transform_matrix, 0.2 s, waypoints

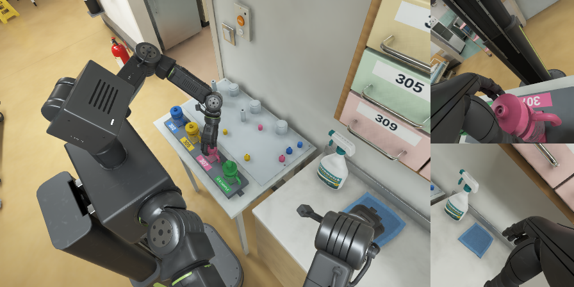R 376 -426 389, 0 0 -100, 100 0 0, 81, tips 13 -10 103, 18 89 104, 3 90 105, -11 90 102, -24 88 86. L 362 158 104, 0 1 -100, 85 53 1, 64, tips 12 -1 104, 20 -78 105, 5 -77 105, -8 -34 55, -18 -32 49. Base. Camera 101 -452 1009, 26 54 -80, 79 -60 -15
right matrix: -0.001 1.000 -0.003 0.376 1.000 0.001 0.002 -0.426 0.002 -0.003 -1.000 0.389; gripper: 0.081; thumb: 0.013 -0.010 0.103; index: 0.018 0.089 0.104; middle: 0.003 0.090 0.105; ring: -0.011 0.090 0.102; little: -0.024 0.088 0.086
left matrix: -0.526 0.851 0.004 0.362 0.851 0.526 0.006 0.158 0.003 0.006 -1.000 0.104; gripper: 0.064; thumb: 0.012 -0.001 0.104; index: 0.020 -0.078 0.105; middle: 0.005 -0.077 0.105; ring: -0.008 -0.034 0.055; little: -0.018 -0.032 0.049
base: 0.000 0.000 0.000

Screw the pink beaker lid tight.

right matrix: 0.000 1.000 -0.001 0.376 1.000 0.000 0.000 -0.426 0.000 -0.001 -1.000 0.389
left matrix: -0.922 0.387 0.007 0.361 0.387 0.922 0.005 0.159 -0.004 0.008 -1.000 0.105; thumb: 0.012 -0.001 0.105; index: 0.019 -0.077 0.105; little: -0.017 -0.032 0.049
